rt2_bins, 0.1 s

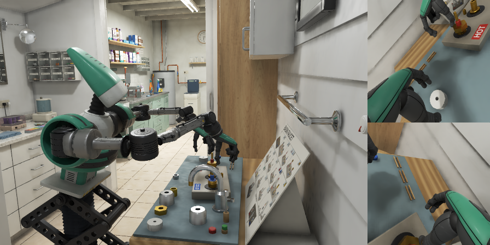R 629 128 77, -1 -1 -100, 81 59 -1, 56, tips 10 8 125, 24 80 126, 6 79 126, -10 40 66, -22 39 59. L 501 323 64, 0 1 -100, -94 34 0, 65, tips 15 -7 124, 24 -87 126, 6 -86 125, -10 -40 66, -21 -39 60. Base. Camera 715 -1160 470, -20 96 -17, 98 20 -2

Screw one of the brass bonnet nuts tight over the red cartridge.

0 128 121 128 128 128 135 60 128 130 129 128 128 128 128 128 128 128 128 128 128 128 128 128 128 128 128 128 128 81 128 128 128 128 128 128 128 128 128 128 128 128 128 128 128 128 128 128
